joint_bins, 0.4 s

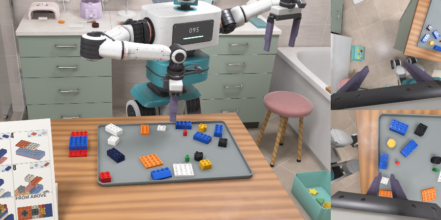R joints 102 54 -102 129 -86 84 11, 343 -201 66, -1 -1 -100, 89 -46 0, 33. L joints 138 58 -104 107 -58 109 -129, 364 288 297, 0 0 -100, 0 -100 0, 128. Torso joints 343. Base. Camera 1511 -936 838, -75 45 -48, 49 87 5

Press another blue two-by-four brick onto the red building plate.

122 94 127 117 124 120 153 65 128 128 128 128 128 128 128 255 128 128 128 128
